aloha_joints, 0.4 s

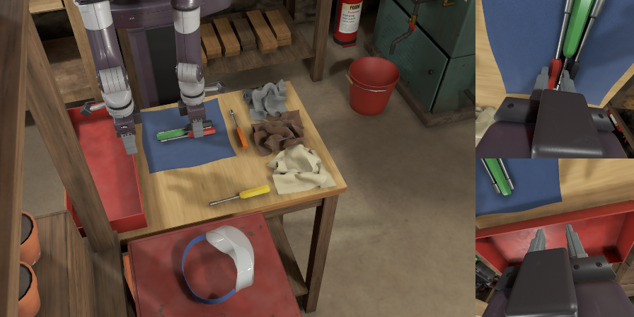R joints -3 42 33 79 0 27 -88, 479 -169 911, -1 0 -100, 100 1 -1, 43. L joints -26 54 30 88 0 9 -64, 391 29 828, 0 0 -100, -100 0 0, 27. Torso joints 814. Base. Camera 1479 -89 1874, -66 15 -74, 25 97 -3
[-0.450, 0.936, 0.521, 1.532, 0.007, 0.151, -1.123, 0.29, -0.049, 0.732, 0.578, 1.371, 0.002, 0.468, -1.531, 0.45, 0.814, 0.000, 0.000, 0.000]

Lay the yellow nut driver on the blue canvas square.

[-0.450, 0.869, 0.518, 1.578, 0.006, 0.176, -1.122, 0.29, -0.049, 0.731, 0.578, 1.372, 0.002, 0.468, -1.530, 0.45, 0.814, 0.000, 0.000, 0.000]
